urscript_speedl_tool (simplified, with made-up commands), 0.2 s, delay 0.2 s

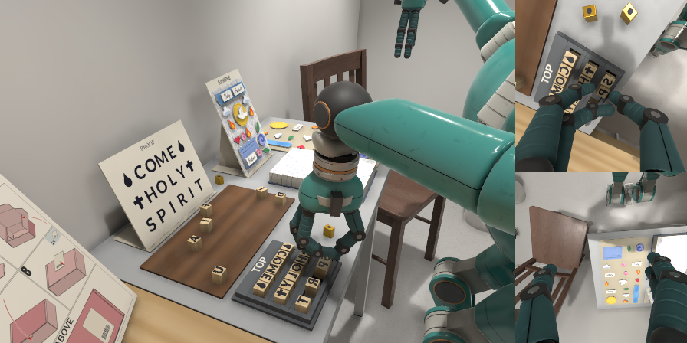R 383 180 995, 0 100 0, -47 0 -88, 126, tips 0 -75 146, 12 74 147, -12 74 147. L 84 385 445, -6 100 5, 100 6 -1, 6, tips 0 20 145, 12 -17 147, -12 11 130. Base. Camera 1223, -2 47 88, 100 4 0

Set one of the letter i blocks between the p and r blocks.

right: speedl(in_tool([0.000, 0.000, 0.000, 0.00, 0.00, 0.00]), a=5)
right: rq_move(0)
right: set_thumb([0.000, 0.000, 0.000])
right: set_index([0.000, 0.000, 0.000])
right: set_middle([0.000, 0.000, 0.000])
left: speedl(in_tool([0.227, -0.047, 0.005, 0.00, -0.06, -0.97]), a=5)
left: rq_move(242)
left: set_thumb([0.000, 0.000, 0.000])
left: set_index([0.000, 0.000, 0.000])
left: set_middle([0.000, 0.000, 0.000])
set_base([0.000, 0.000, 0.00])
